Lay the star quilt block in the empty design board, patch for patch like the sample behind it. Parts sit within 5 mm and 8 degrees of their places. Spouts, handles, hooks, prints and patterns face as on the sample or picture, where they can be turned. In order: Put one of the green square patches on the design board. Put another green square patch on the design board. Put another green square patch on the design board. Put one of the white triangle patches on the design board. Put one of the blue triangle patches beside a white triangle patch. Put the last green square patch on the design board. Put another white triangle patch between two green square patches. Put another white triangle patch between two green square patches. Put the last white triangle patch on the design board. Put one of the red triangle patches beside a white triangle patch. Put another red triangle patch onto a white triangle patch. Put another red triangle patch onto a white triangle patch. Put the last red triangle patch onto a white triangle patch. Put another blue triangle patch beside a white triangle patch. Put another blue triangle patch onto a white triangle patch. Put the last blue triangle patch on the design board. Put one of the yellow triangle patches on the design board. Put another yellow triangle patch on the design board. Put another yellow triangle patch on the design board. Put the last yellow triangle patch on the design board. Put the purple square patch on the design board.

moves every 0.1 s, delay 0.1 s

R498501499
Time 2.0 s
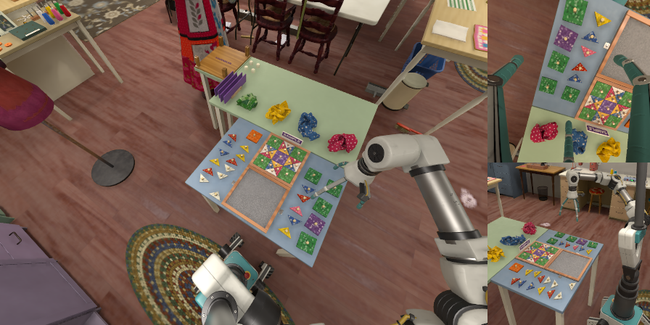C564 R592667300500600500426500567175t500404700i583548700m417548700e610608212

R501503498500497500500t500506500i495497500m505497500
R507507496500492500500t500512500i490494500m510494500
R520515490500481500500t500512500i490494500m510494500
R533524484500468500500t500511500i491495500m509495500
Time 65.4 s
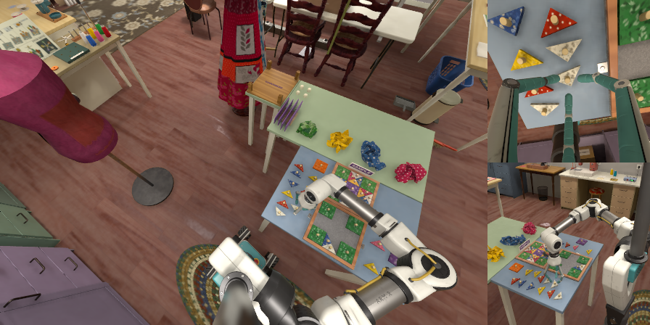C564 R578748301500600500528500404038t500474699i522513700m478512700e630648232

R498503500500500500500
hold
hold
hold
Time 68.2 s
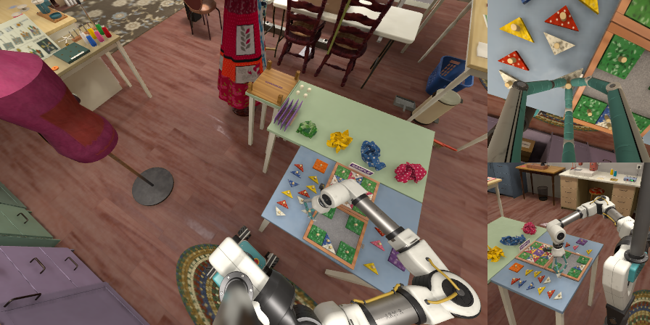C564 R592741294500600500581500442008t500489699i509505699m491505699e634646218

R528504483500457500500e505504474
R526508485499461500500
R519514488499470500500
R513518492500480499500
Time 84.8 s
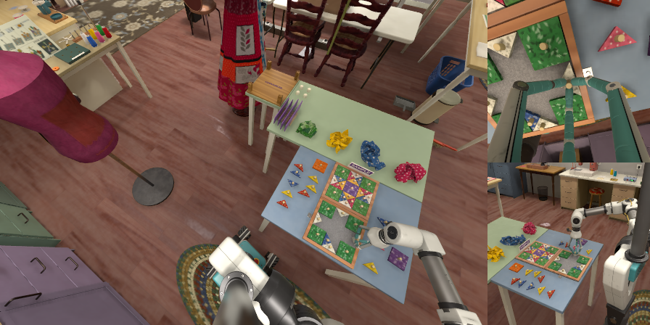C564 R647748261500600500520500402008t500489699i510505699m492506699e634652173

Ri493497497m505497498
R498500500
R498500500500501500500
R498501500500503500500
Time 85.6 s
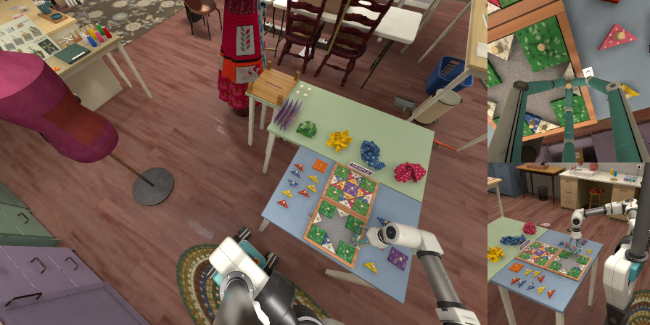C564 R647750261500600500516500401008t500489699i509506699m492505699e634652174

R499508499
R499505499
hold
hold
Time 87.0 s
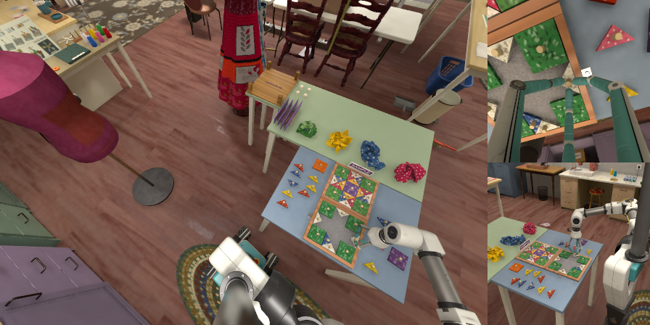C564 R649748261500600500515500401019t500483699i514508699m487508699e634652174

R545491512i504502500m495502500
R553496515
R556500515e507504544
R556503515
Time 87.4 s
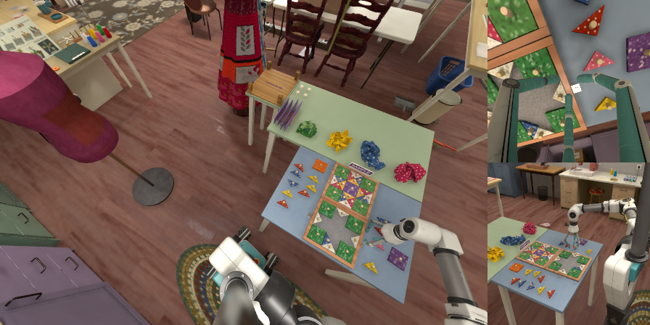C564 R663744265500600500515500401037t500475699i521512699m478512699e635652179

R554505514
R545508512
R534512509
R520512505
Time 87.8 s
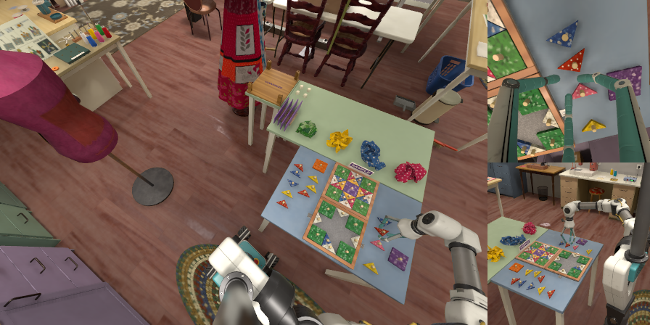C564 R682745270499600500515500401037t500475699i521512699m478512699e636653192

R509510502
R502505500
hold
hold
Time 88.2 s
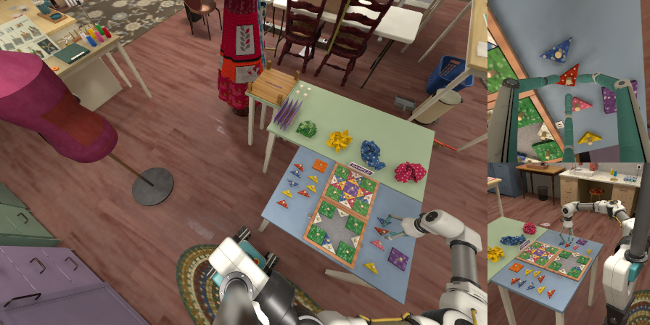C564 R688749271500600500515500401037t500475699i521512699m478512699e636655197

hold
R498507499t500502500i499500500m502499500
R498513499t500508500i494497500m507496500
R498515499t500511500i491495500m510495500
R498511499t500511500i491495500m510495500
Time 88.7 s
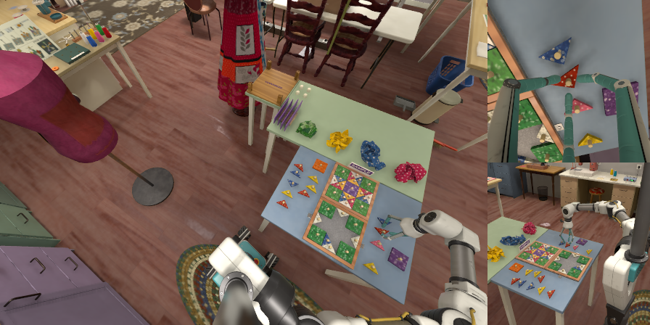C564 R688751271500600500515500401032t500478699i520511699m481511699e637656197

R497506499t500501500i498499500m502499500
R497503499t500505498i494497498m506496498
Rt500503500i497498500m502498500
Rt500502500i498499500m503498500
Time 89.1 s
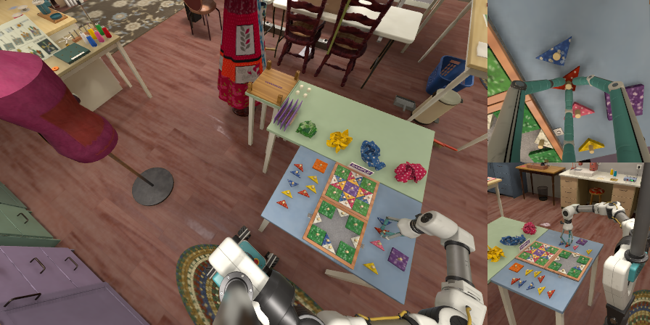C564 R688754271500600500515500401015t500486699i513507699m489507699e636657197

Rt500503499i496498499m505497498
hold
Rt500505499i494497498m506497498
R498499500t500503499i496498499m503498499
R498493500
R497484499t500503499
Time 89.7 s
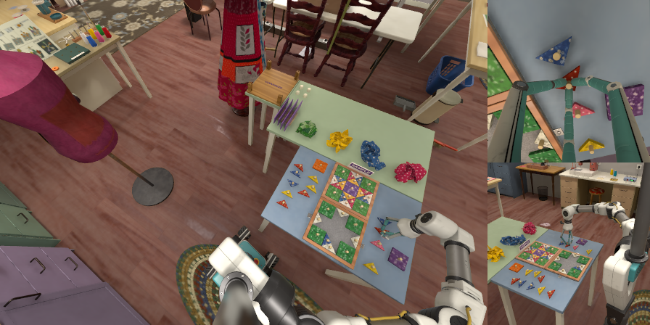C564 R688754271500600500515500401009t500489699i510506699m491505699e636657197

R494474499500501500500m504498499
R488468498500502500500
R476470498500504500500
R463478498500507500500
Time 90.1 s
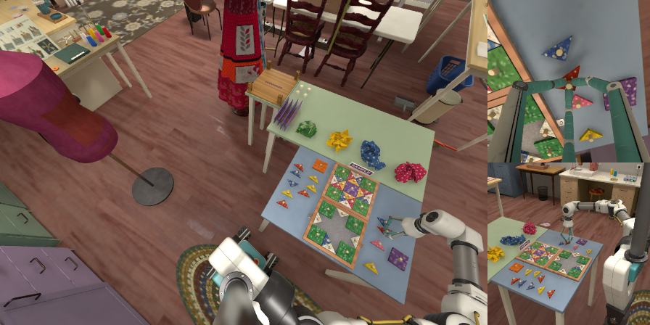C564 R687747271500600500514500401009t500489699i510506699m491506699e636654195

R451487496499509500500
R443495496499511500500i496497498m504497498e499494489
R438499496500511501500
R437500496500511501500m505497498
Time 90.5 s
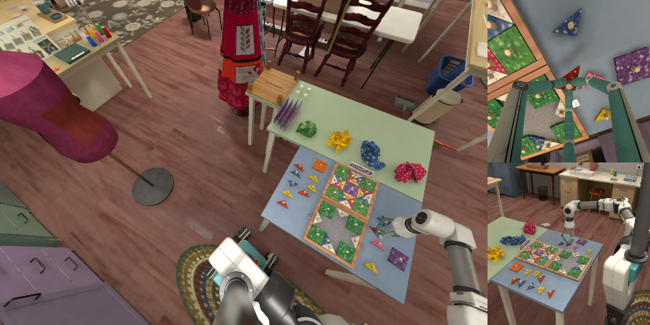C564 R672741270501600500504500400009t500489699i510506699m491505699e636650187

R439504495500511501500
R445508496500510501500
R458514496499508501500t500504499i495497498
R471517498499505501500
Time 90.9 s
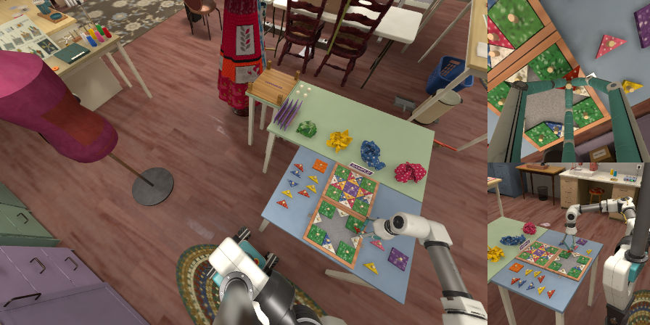C564 R650743269501600500490501401009t500489699i510506698m492505699e635649181

R484517499
R492514500
hold
R498504499
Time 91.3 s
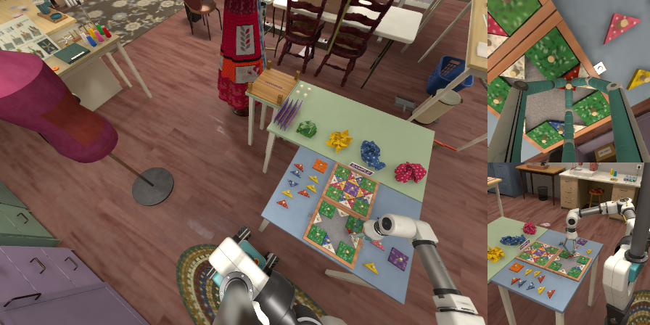C564 R645748268500600500487500401009t500489699i510506698m492505699e635651181

hold
hold
hold
R498504500501501500500
R499507501
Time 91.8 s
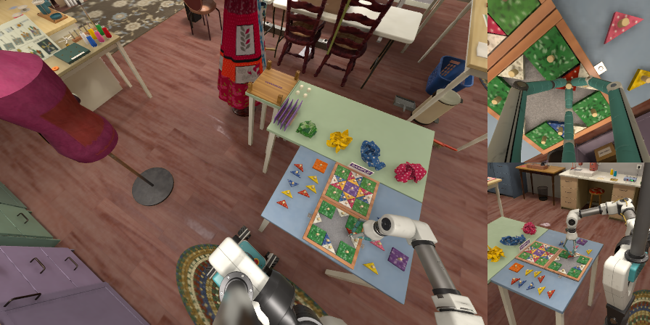C564 R645749268500600500487500401009t500489699i510506698m492505699e635651181

R500509500
R502508500500501499500
R501506499
hold
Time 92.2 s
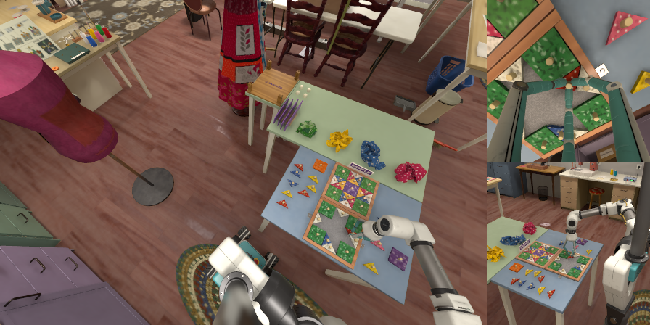C564 R645751269500600500485500401009t500489699i510506698m492505699e635652181

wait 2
Rt500503499i496498499m504497499
Rt500501500i499499500m501499500
Rt500499500i501500500m499500500
R498497500t500499500i501501500m499501500
R498491500t500498500i502501500m498501500
R497484502t500497500i502501500m498501500e501494508
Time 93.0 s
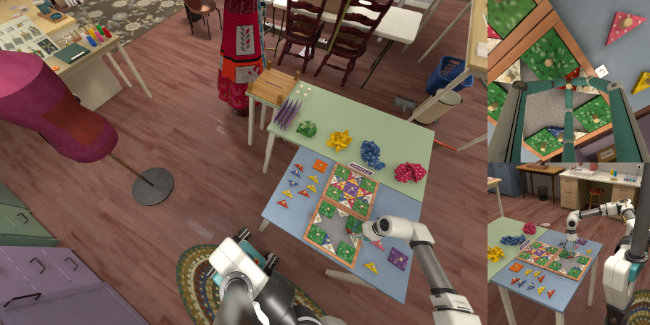C564 R646752268500600500485500401011t500488699i511506699m490506699e636653181

R491480508500501500500t500494500i505503500m494503500
R483480516t500489500i510506500m490506500
R472485528500503500500i508505500m491505500
R464491537500504500500
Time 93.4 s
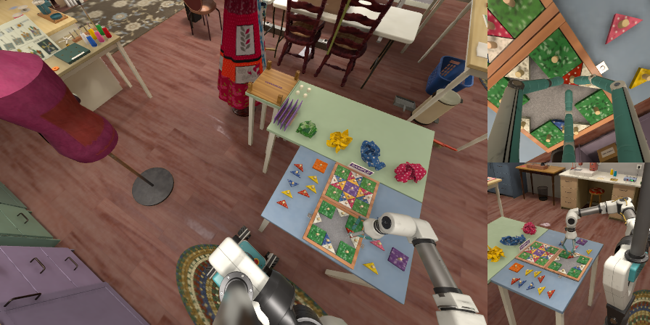C564 R644746271500600501484501401026t500480699i517510699m484509699e636650183

R458496544499504500500i501501501
R455499546499504500500e501500556
R454500547500505500500e498499558
R453500547501505500500e495500558
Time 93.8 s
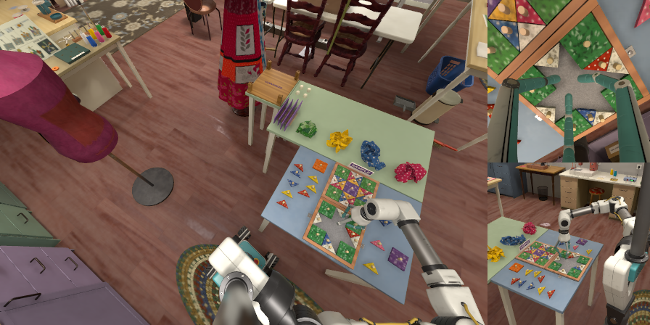C564 R631743285500600500480500402037t500475699i522513700m479512699e636648197

R453499547501505500500
R453500547500504500500
R454501548500504500500t500499501
R454501548500505500500
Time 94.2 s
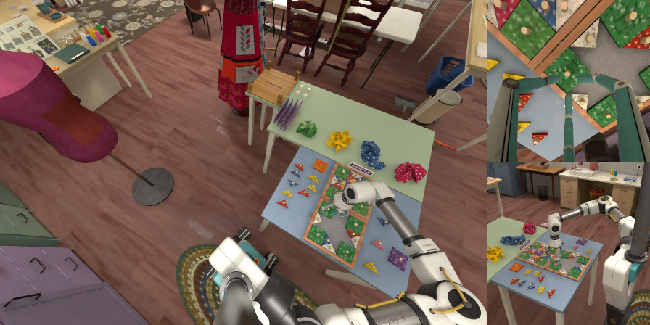C564 R615743301501600500474500403037t500475699i522513700m479512699e634647216

R455503547501505500500m499500500
R457506544501505500500e478509555
R463510537e479511547
R471513528500503500500e482513537
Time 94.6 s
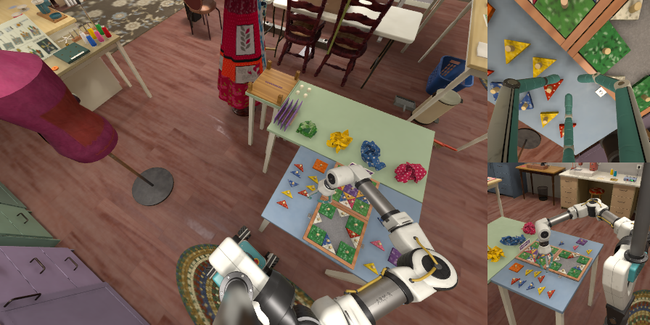C564 R602744315500600500469500405038t500474700i522513700m478512699e628648235

R481513517e488513523
R490510508
R496506503501500500500
hold
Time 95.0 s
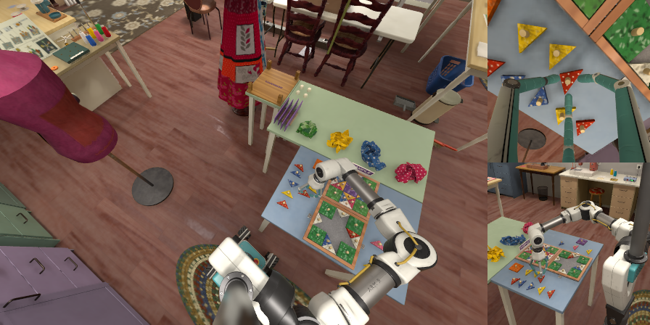C564 R593748324500600499466499406038t500474700i522513700m478512699e624650243

hold
hold
R499507499t500504500i497498500m502499501
R499513498t500510500i492495500m507497501
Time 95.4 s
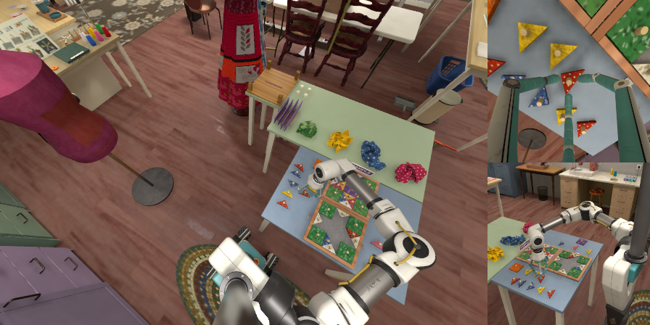C564 R593749325500600500466500406038t500474700i521513700m478512699e624650244

R499515498t500513500i489493500m510494500
R498512499t500503499i495497499m507496499
R498507500t500506498i493496498m507496498
R498504500t500504500i498499500m502499500
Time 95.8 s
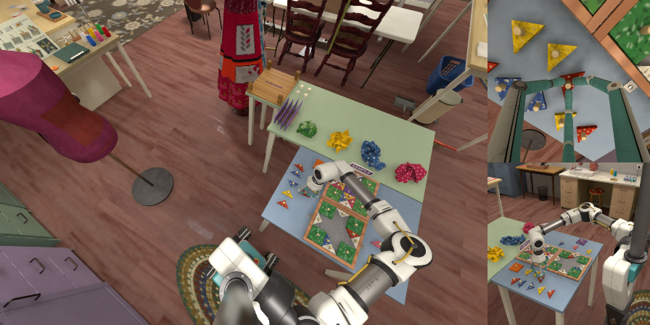C564 R593753324500600500466500406016t500485699i512507699m487507699e624653244

Rt500503501i498499501m503498501
Rt500499500i499499500m501499500
Rt500503498i495497498m506497498
Rt500502499i496497498m504498498
Rt500504499i494497498m506497498
R498499500
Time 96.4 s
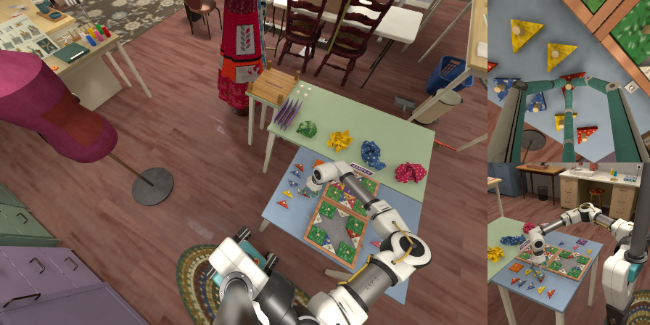C564 R593754325500600500466500406009t500488699i509505699m490505699e624653244

R498493500t500504499
R499485499
R500475496500498500500
R502469490500495500500t500504499i494496498
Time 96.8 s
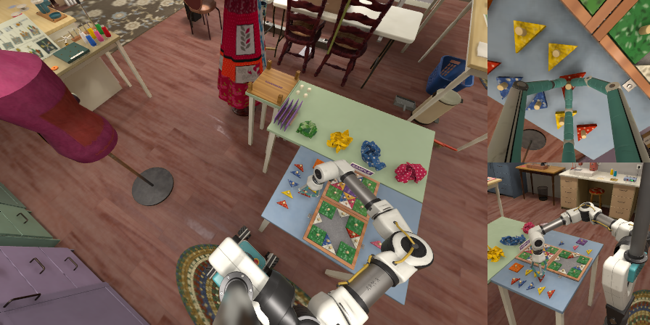C564 R593751324500600500466500406009t500489699i509505699m491505699e624652244

R507471479500488500500m506496498
R512478467500482500500
R517488455500475500500
R520495447499470500500
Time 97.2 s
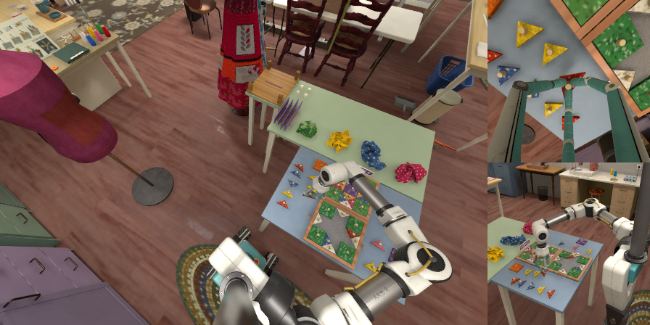C564 R596741317500600501481501402008t500489699i509505699m491505699e627647236

R521499443499467500500e518502448
R522500442499466500500e515502447
R521501442499467500500e512501446
R521501442499467500500
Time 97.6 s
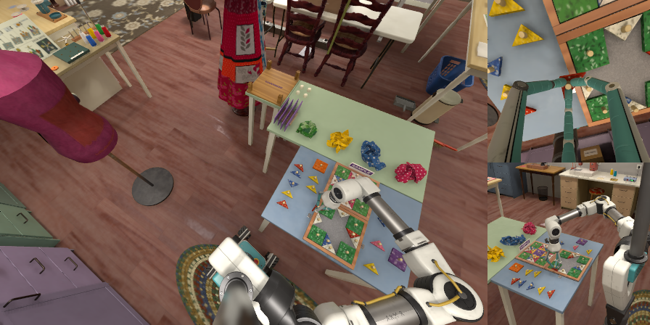C564 R603741300500600501515501401008t500489699i509505699m491505699e634646218

R522501442499467500500
R522500442500466500500
R522500442500466500500
R521501442499466499500
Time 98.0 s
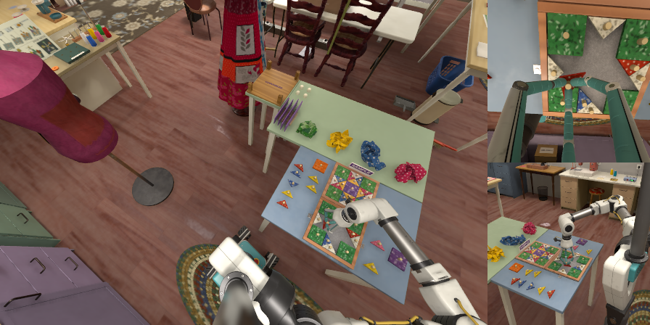C564 R612741278500600501557501418008t500489699i509505699m491505699e637647196

R520504446499468499500
R517508451499472500500
R513514463499478500500
R508518474499485500500
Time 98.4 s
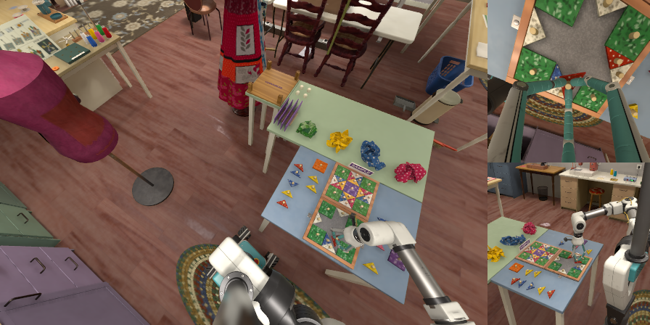C564 R620743260500600501583501444008t500489699i509505699m491505699e634650174

R504517487
R501514495
Re502501508
hold
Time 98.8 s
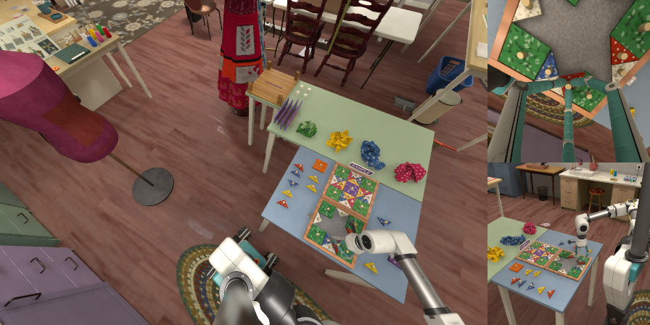C564 R621748255500600500588500452008t500489699i509505699m491505699e633652168

hold
R498501500
hold
hold
hold
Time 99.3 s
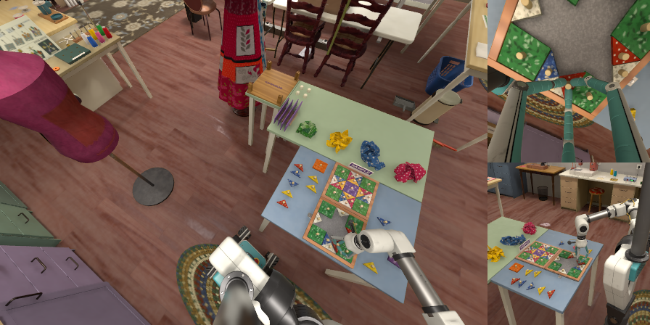C564 R622749256500600500588500452008t500489699i509505699m491505699e633652169

R498504500500498500500
R498508499500497500500
R498510498
R498508497
R497505497
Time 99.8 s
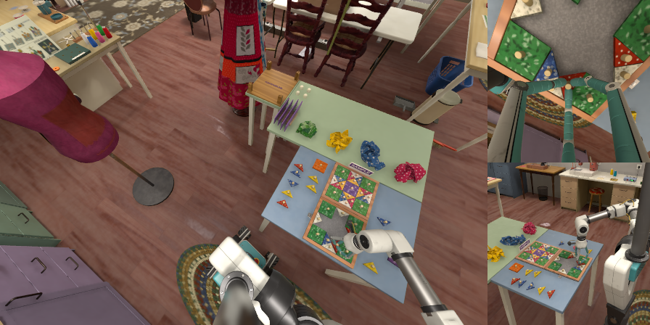C564 R622751255500600500589500454008t500489699i509505699m491505699e633653169

hold
R498501499
hold
hold
R498501499t500502499i497499499m503499499
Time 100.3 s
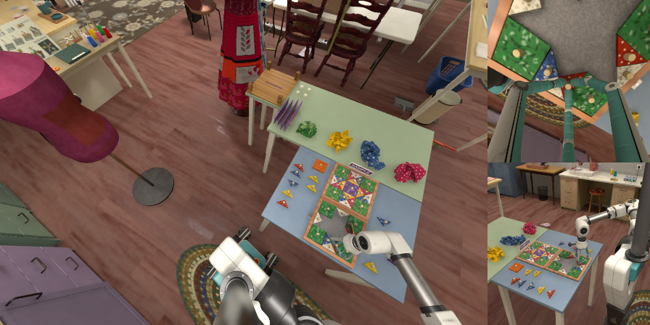C564 R622753255500600500589500455008t500489699i509505699m491505699e633654169

Rt500499500i500500501m500500501
R498500500i501500500m499500500
R498497500t500498500i501501500m498501500
R498491500t500498500i502501499
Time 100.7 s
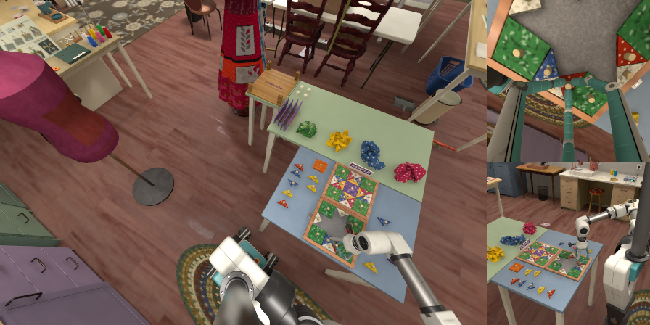C564 R622753255500600500589500454011t500488699i510505700m490505700e633654169

R496485502t500497500i503501500m498502500
R489481508t500492500i508505500m493504500
R481480516t500490500i510506500m490506500
R469485527i508505500
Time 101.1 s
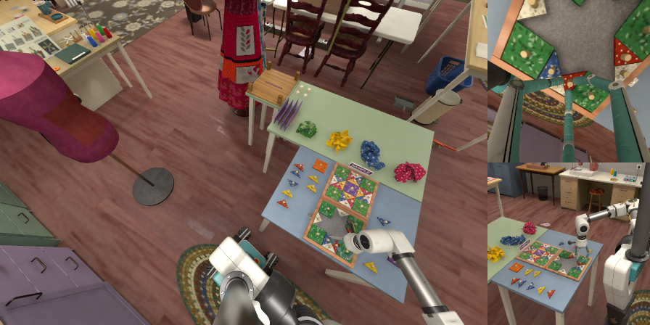C564 R620748256500600500589500454024t500480699i516509699m484509699e633653169

R459491536t500496500e511493552
R451497542500499500500
R449499546
R447500547
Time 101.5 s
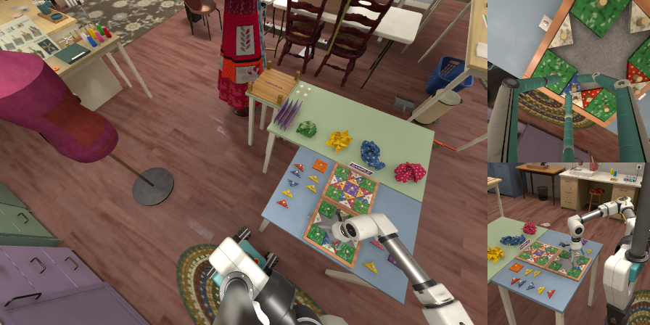C564 R606744268500600500589500455037t500475699i521512699m478512700e636649184

R447500547
R447500546e493501572
R447500546e488501571
R447500546501499500500e483502570
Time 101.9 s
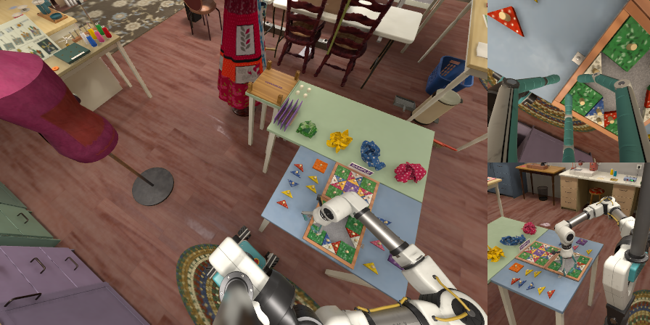C564 R591744282500600500589500455038t500474699i521512699m478512700e636649209

R447501546
R448504545
R450506543
R457510537
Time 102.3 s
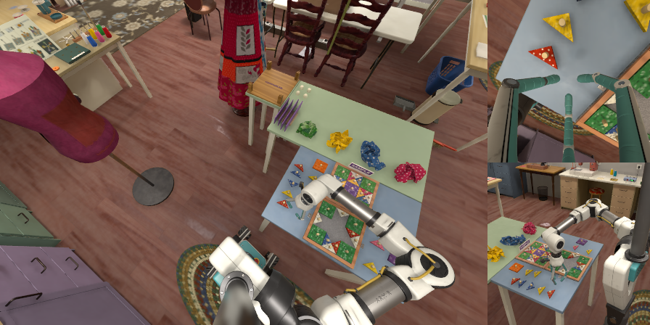C564 R571745300500600500590500456038t500474699i521512699m478512700e629649234

R467513528
R480513517
R489510508
R495506502
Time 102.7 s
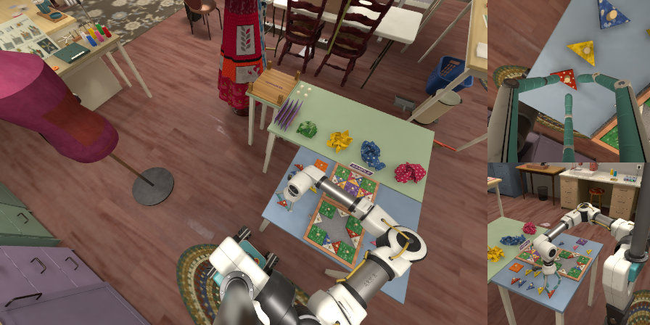C564 R561749309500600500590500456038t500474699i521512699m478512700e622653248

R498503500500499500500
hold
hold
hold
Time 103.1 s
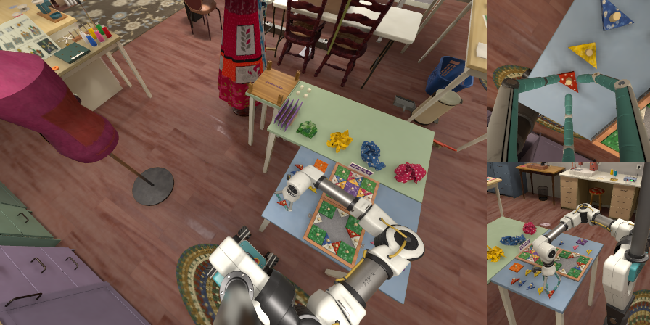C564 R561750310500600500590500457038t500474699i521512699m478512700e621654249

R498508499t500502500i498499500m503499500
R498514499t500508500i493496500m507496500
R498516499t500511500i490494500m510494500
R499512500t500511500i490494500m510494500
R498508500t500502500i497498499m504498499
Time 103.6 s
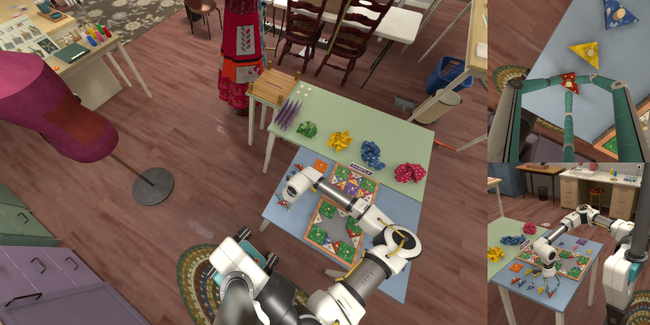C564 R561753309500600500590500457022t500482699i515509699m485509700e621656249

Rt500505499i493496498m507496498
Rt500499500i501500500m501500500
Rt500504499i496498499m505497499
Rt500504499i494497498m506497498
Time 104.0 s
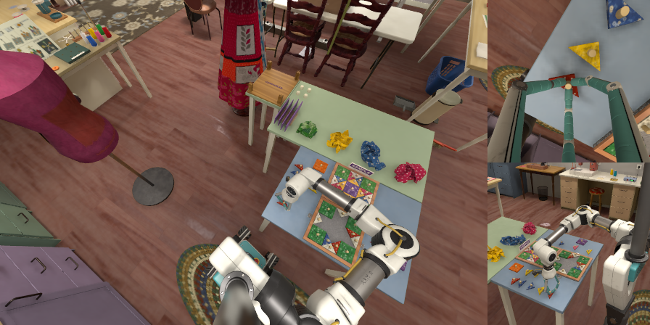C564 R561755309500600500590500457010t500487699i510506699m491505699e621657250

Ri495497498m505497498
Rt500502499i496498499m503498499
R499500500
R499493500
R499485499m504498499e503492496
R501475497e504486494
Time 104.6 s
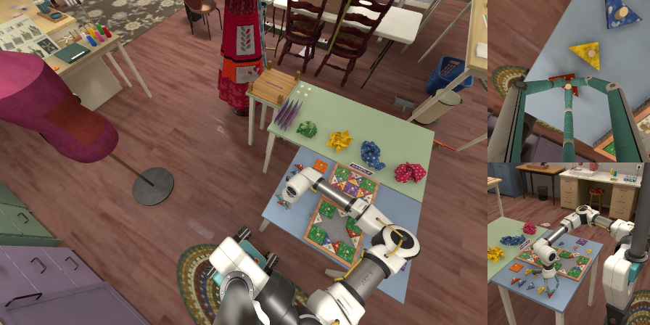C564 R561754309500600500590500457009t500488699i509505699m491505699e621657249

R506469494
R518471487500501500500t500503499
R530479479m505498498
R541489472
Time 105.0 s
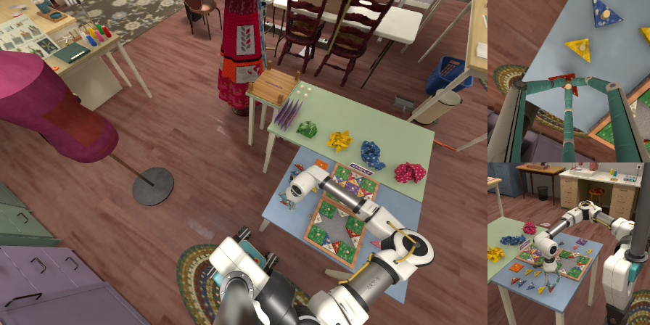C564 R565744307500600500590500456009t500488698i509505699m491505699e624650245

R548495467500501500500
R552499464499502500500
R553500463i495497498e520501441
R553501463m505497498e516501441
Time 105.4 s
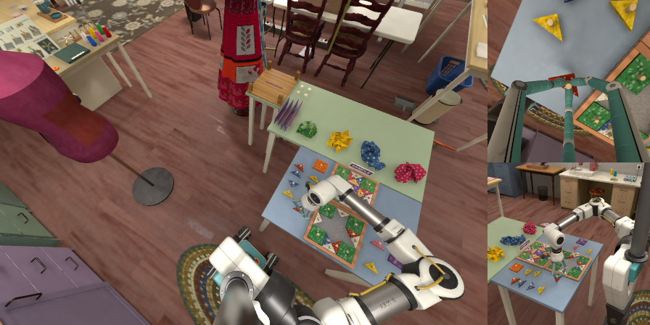C564 R582742296500600500589501455009t500488698i509505699m492505699e632649228

R552501464500501499500e512501443
R549504467500501499500t500504499
R544509470
R534514477499501500500
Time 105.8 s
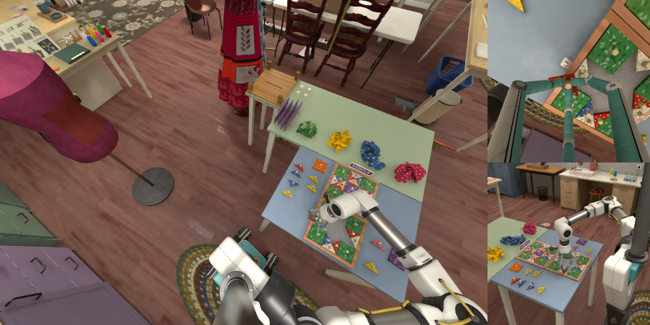C564 R598742285500600501589501454009t500488698i509505699m492505699e637648207

R523517484499501499500
R511517492
R503514497
R499509499
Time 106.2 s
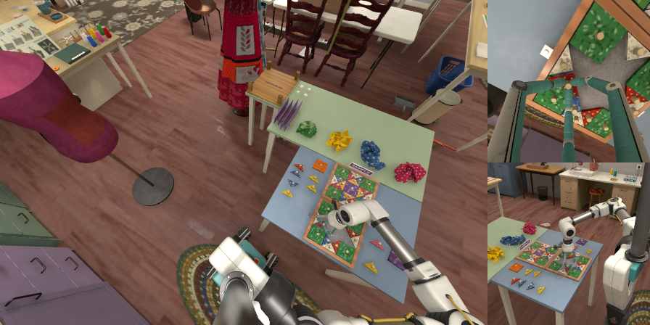C564 R608748279500600500588500453009t500488699i509505699m492505699e637651197

hold
hold
hold
R498505501500499500500
R497509501
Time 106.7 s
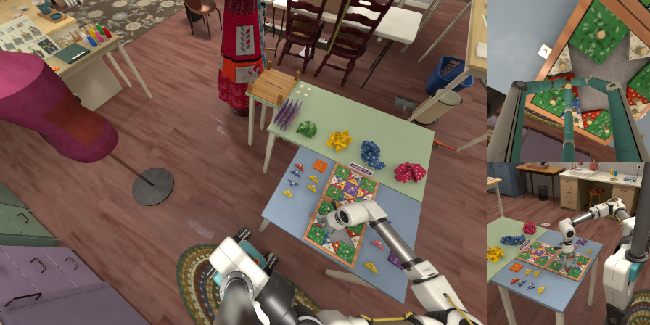C564 R608749279500600500588500453009t500488699i509505699m492505699e637652198

R496510501
R494509501
hold
hold
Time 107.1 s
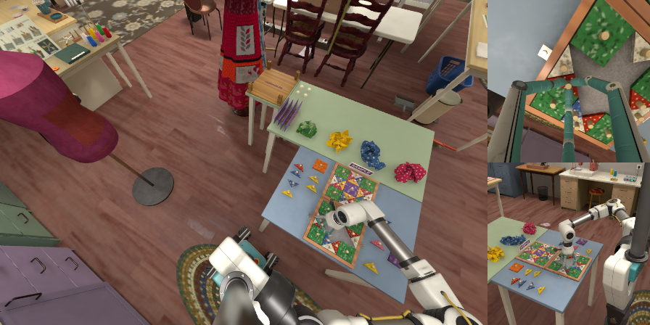C564 R607752279500600500589500454009t500488699i509505699m492505699e637653199

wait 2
R498501500t500502500i497499499m503499499
Rt500500499i499500500m500500501
R498500499t500499500i501500500m499500500
R498498499t500498500i502501500m498501500
R498491500t500498500i502501500m498501500
